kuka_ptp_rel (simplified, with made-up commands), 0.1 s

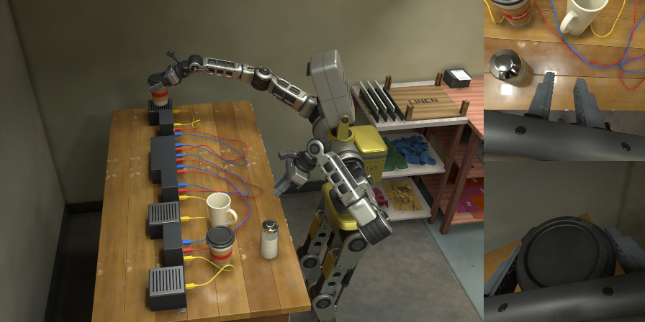R joints 114 39 -109 37 -88 42 13, 730 -475 1291, 86 -19 -47, -22 -98 0, 97. L joints 151 77 -97 122 -71 98 39, 345 297 1301, 56 -9 -82, -17 -99 0, 25. Torso joints 473. Base. Camera 645 1544 2411, -11 -78 -61, -99 14 0

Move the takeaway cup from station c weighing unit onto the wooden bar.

R: PTP_REL {A1 2.46, A2 1.55, A3 -1.01, A4 4.19, A5 -1.82, A6 1.30, A7 3.05}
R: GRIP(95.1)
